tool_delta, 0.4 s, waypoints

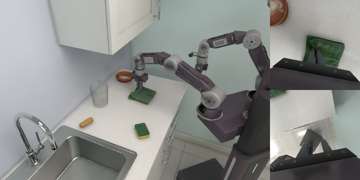R 434 760 1192, 0 100 0, 47 0 88, 44. L 37 860 1230, 1 100 7, 88 2 -48, 7. Camera 896, 0 58 82, 100 0 0

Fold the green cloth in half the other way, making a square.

R500500500 L501483492506498500537
